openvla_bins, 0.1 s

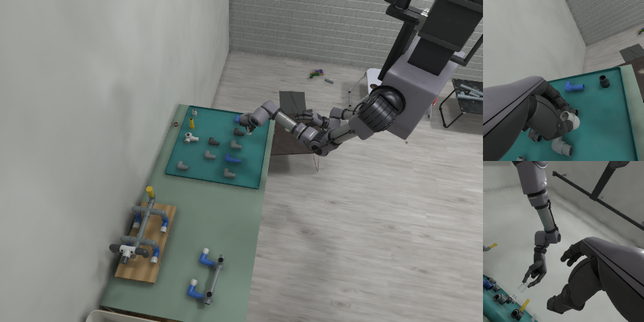R 303 -211 1735, -98 11 16, -20 -44 -88, 73, tips 15 3 125, 25 91 126, 5 91 126, -11 40 66, -27 38 59. L 42 -176 1725, -3 57 82, 46 74 -50, 12, tips 15 -31 124, 21 -59 126, 5 -57 125, -12 -42 56, -28 -40 51. Base. Camera 1428, 3 -57 -82

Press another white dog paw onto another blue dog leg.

128 128 128 128 128 128 193 128 128 128 128 128 128 128 128 128 128 128 128 128 128 128 128 128 128 128 128 128 1 128 128 128 128 128 128 128 128 128 128 128 128 128 128 128 140 133 140
